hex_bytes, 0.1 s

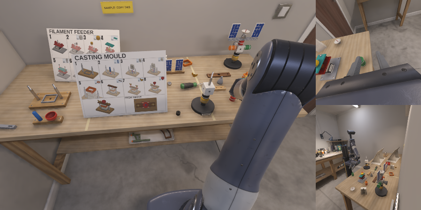R 504 511 479, 83 54 15, 20 -4 -98, 46. Base. Head -5 47. Camera 1510, 0 73 68, 100 0 0

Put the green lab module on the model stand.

76D79181984282C7EF94A800800800800800
